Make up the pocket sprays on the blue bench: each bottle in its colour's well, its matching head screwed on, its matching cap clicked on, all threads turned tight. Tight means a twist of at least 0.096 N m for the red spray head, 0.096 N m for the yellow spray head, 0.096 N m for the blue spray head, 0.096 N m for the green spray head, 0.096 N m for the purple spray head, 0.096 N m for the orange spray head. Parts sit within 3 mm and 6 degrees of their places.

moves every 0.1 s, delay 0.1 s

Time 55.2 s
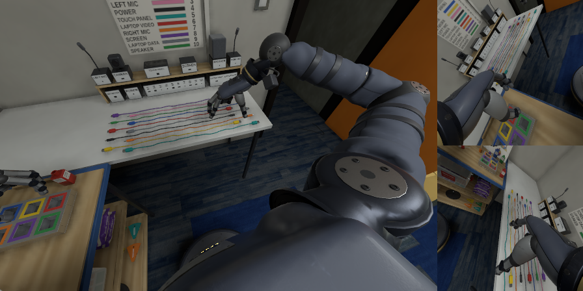C552 R508586352500600500400500505096t515488623i524605624m506606626r490541566l479539560e604555325 L390586277499600501462501408050t515486624i524421625m506420625r490460566l479461560e373558178 E468553

B558500500
B559500500
B556500500
B548500500
B537500500
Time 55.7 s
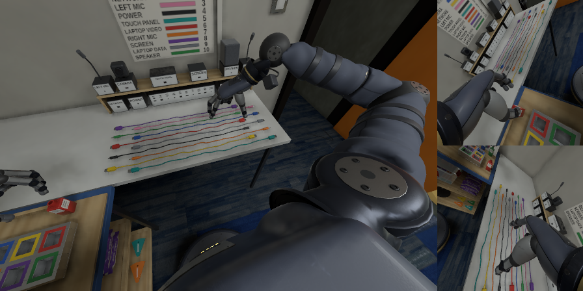C552 R508587351500600500400500505096t515488623i524605624m506606626r490541566l479539560e606555323 L390587276500600500461500408050t515486624i524421625m506420625r490460566l479461560e374557176 E468553

B522500500
B508500501
B500500506
B499500515
B500500526
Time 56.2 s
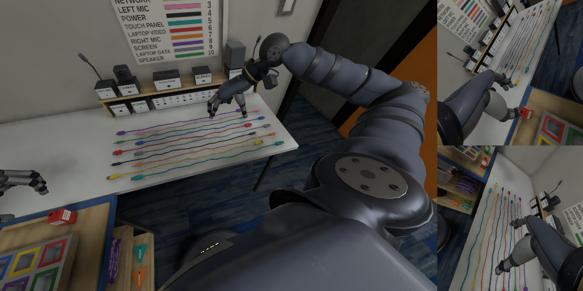C552 R508586352500600500400500505096t515488623i524605624m506606626r490541566l479539560e604555325 L390586276500600500461500408050t515486624i524421625m506420625r490460566l479461560e372558180 E468553

L498501501 B500500536
R498501501 L498501500 B500500544
B500500552
R500499498 L500499498500499500500 B500500559
L500500499 B500500565
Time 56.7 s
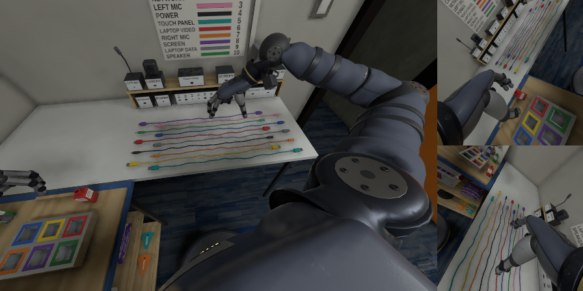C552 R508587352500600500400500505096t515488623i524605624m506606626r490541566l479539560e606555323 L390586276500600500462500408050t515486624i524421625m506420625r490460566l479461560e371557181 E468553

B500500570
R499500500 B500500575
L500500499 B500500579
B500500582
B500500583
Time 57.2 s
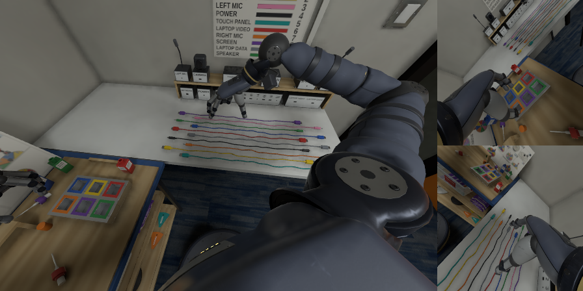C552 R507587351500600500400500505096t515488623i524605624m506606626r490541566l479539560e607555323 L390586276500600500462500407050t515486624i524421625m506420625r490460566l479461560e371557182 E468553

B500500583
B500500582
B500500581
B500500578
B500500574
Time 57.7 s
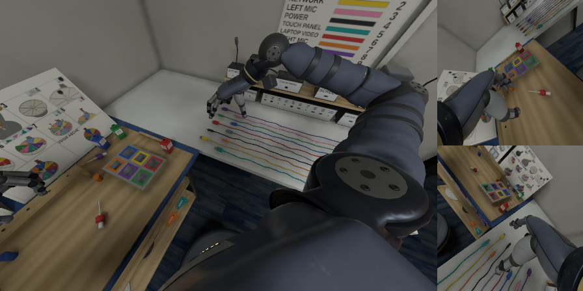C552 R507587351500600500400500505096t515488623i524605624m506606626r490541566l479539560e607555323 L390587276500600500462500407050t515486624i524421625m506420625r490460566l479461560e372557182 E468553

B500500568
B500500562
B500500555
B500500548
B500500539
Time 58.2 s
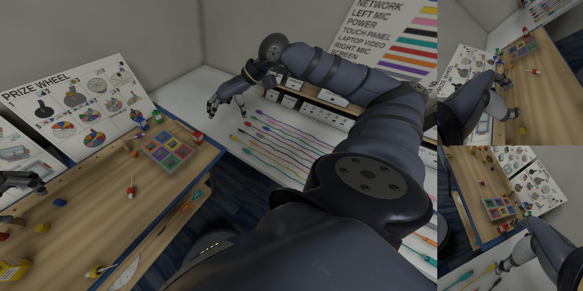C552 R507587351500600500400500505096t515488623i524605624m506606626r490541566l479539560e606555324 L390587276500600500462500407050t515486624i524421625m506420625r490460566l479461560e372557180 E468553

R501500500 L501500501 B500500530
B500500521
B500500512
R502500500 L500499501500501500500
hold
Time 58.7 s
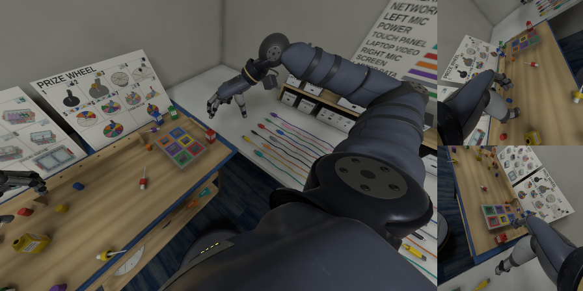C552 R508587351500600500400500505096t515488623i524605624m506606626r490541566l479539560e604555325 L390587276500600500462500407050t515486624i524421625m506420625r490460566l479461560e373557178 E468553

hold
hold
hold
R500498500 L500498500
R500493500e500493500 L500493500e500493500
R500485500e500484500 L500485500e500484500
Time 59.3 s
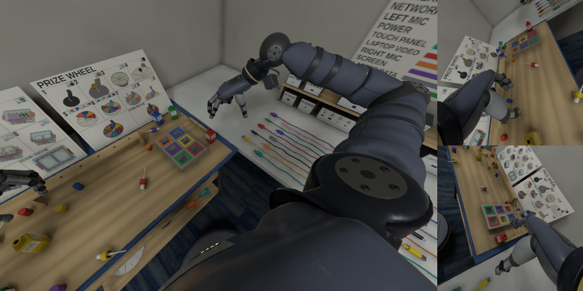C552 R508586351500600500400500505096t515488623i524605624m506606626r490541566l479539560e604555325 L390586276500600500461500408050t515486624i524421625m506420625r490460566l479461560e373558179 E468553

R500478500e500479500 L500478500e500479500
R500473499e499478501 L500473499e500478501
R500473500e499477501 L500473499e500477501
R500476500e500477500 L500476500e500477500
R500478500e500477500 L500478501e500477500
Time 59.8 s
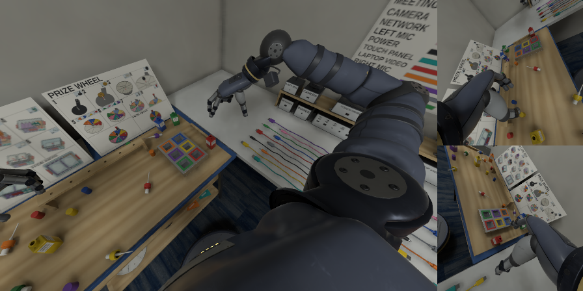C552 R508585351500600500400500505096t515488623i524605624m506606626r490541566l479539560e604556326 L390585276500600500461500408050t515486624i524421625m506420625r490460566l479461560e372559179 E468553

R500477500e500477500 L500477500e500477500
R500479500e500477500 L500479499e500477498
R500486500e501480499 L500486499e501479497
L500494500
R500499500
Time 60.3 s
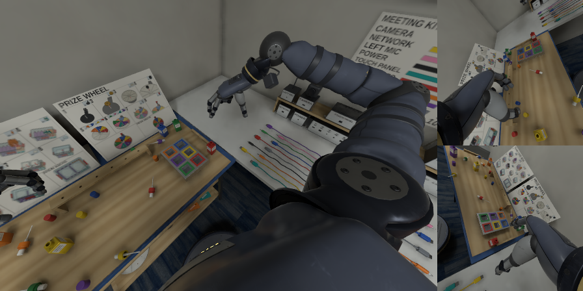C552 R508586352500600500400500505096t515488623i524605624m506606626r490541566l479539560e604555326 L390586276500600500461500408050t515486624i524421625m506420625r490460566l479461560e372558179 E468553

hold
R500499500
hold
E503500
E519500
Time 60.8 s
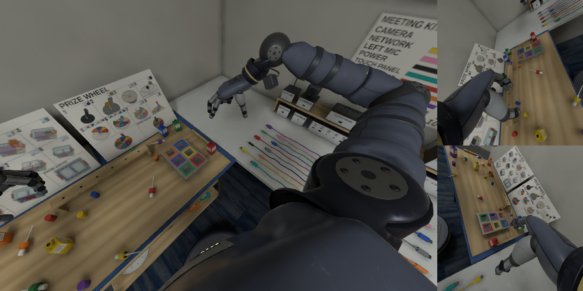C552 R508586351500600500400500505096t515488623i524605624m506606626r490541566l479539560e604555325 L390586276500600500461500408050t515486624i524421625m506420625r490460566l479461560e372557179 E468553

E548500
E583500
E614500
E634500
E639500
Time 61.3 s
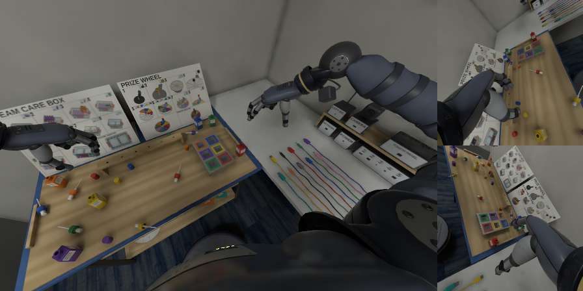C552 R549586341500600500408500539096t515488623i524605624m506606626r490541566l479539560e630555283 L412586312500600500432500427050t515486624i524421625m506420625r490460566l479461560e361557227 E488553

E628500
E604500
E568500
hold
hold
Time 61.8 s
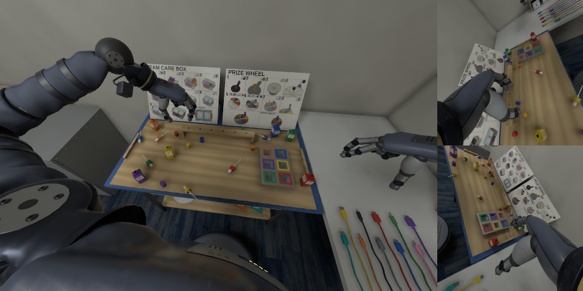C552 R599586297500600500444500583096t515488623i524605624m506606626r490541566l479539560e635555204 L469586348500600500403500476050t515486624i524421625m506420625r490460566l479461560e380557304 E521553

hold
hold
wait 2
R499509504500505500500t500502501i500498501m500498500 L500510500
R498521510500511500500t500510502i500490501m500490500 L500522500
R497532515500517500500t500511502i500488501m500488500 L500533500
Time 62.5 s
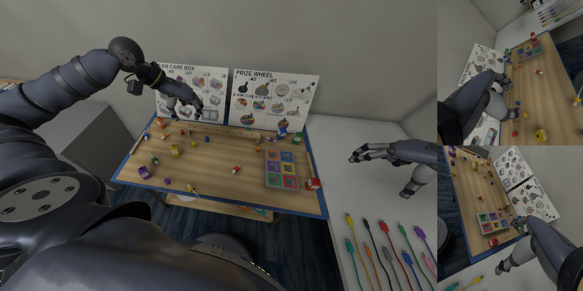C552 R601588295500600500449500586096t515488623i524605625m506606626r490541566l479539560e635555200 L472587349500600500402500479050t515486624i524421625m506420625r490460566l479461560e382557307 E523553

R496538519500521500500t500513501i500489500m500489500 L501538500
R495545521500524500500i500490500m500488500 L500537500
R496548523501525500500i500489500m500488500 L500532500
R495548523501525499500i500490500m500488500 L500522500
R496545522501524499500t500502498i500497500m500495500 L500514500
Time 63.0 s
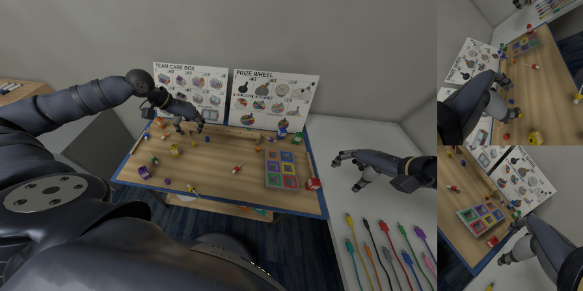C552 R599609305499600499485500599067t515504626i524586626m506587626r490541566l479539560e635561207 L472606348500600500402500479050t515486624i524421625m506420625r490460566l479461560e381559305 E523553

R497539517501520500500t500507499i500496500m500495500 L500507500
R498532511500514500500t500510500
R499522506500507499500t500501500i500498500
R499514502t500505500i500495499m500496499r500500499l500501499
R500507500t500499500i500499500m500500499r500499500
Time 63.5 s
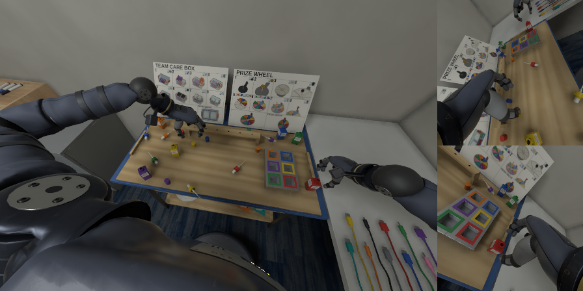C552 R598628312499600500515500599052t515512625i524579626m506578626r490541566l479539560e634572218 L472609348500600500402500479050t515486624i524421625m506420625r490460566l479461560e381560305 E523553

Rt500506499i500497499m500498499r500500499l500500499
Rt500503500i500502500m500502500r500500501l500500501
hold
hold
R500509500
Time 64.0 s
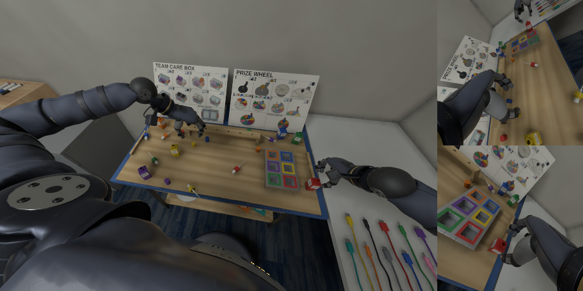C552 R598630312500600500515500599047t515515624i524578625m506578625r490540566l479539560e634573218 L472609349500600500402500479050t515486624i524421625m506420625r490460566l479461560e381560305 E523553

R500518500
R500523500
R500521500e498505502
R500516500
R500510500t500505500i500496500m500497501
